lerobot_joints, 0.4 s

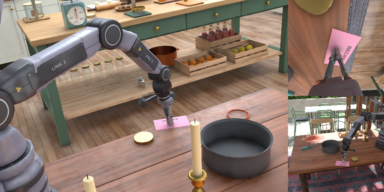R joints -22 74 65 -3 33 11, 548 211 779, 13 3 -99, -22 98 0, 0. Camera 68 -736 1394, 34 84 -43, 90 -43 -11
{"j1.pos": -21.5, "j2.pos": 74.4, "j3.pos": 64.7, "j4.pos": -2.6, "j5.pos": 33.3, "j6.pos": 10.9, "grip.pos": 0}

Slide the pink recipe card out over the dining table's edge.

{"j1.pos": -22.5, "j2.pos": 73.4, "j3.pos": 69.0, "j4.pos": -2.9, "j5.pos": 30.5, "j6.pos": 12.1, "grip.pos": 0}
